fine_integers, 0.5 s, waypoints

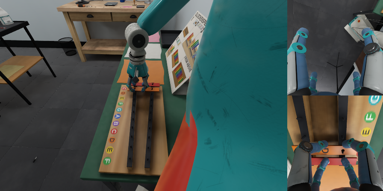R 347 -424 59, 0 -1 -100, 95 -30 1, 43, tips 0 -28 123, 28 0 123, 0 28 123, -28 0 123. L 485 271 508, 0 -1 -100, 0 -100 1, 126, tips 0 73 123, 73 0 123, 0 -73 123, -73 0 123. Base. Head -60 45. Camera 117 -71 424, 35 -61 -71, -87 -50 0
34687,-42414,5928,25229,18546,-46,4322,0,-2850,12296,2848,0,12316,0,2812,12293,-2836,0,12259,48519,27099,50839,31342,16,-77,12610,0,7270,12313,7278,0,12309,0,-7277,12310,-7277,0,12310,0,0,0,-10475,7838

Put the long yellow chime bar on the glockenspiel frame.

31352,-42006,8840,25310,18457,-50,4099,0,-2663,12332,2722,0,12334,0,2715,12359,-2677,0,12301,48501,27099,50848,31342,16,-81,12610,0,7273,12311,7280,0,12308,0,-7278,12309,-7280,0,12308,17,0,1,-10474,7825
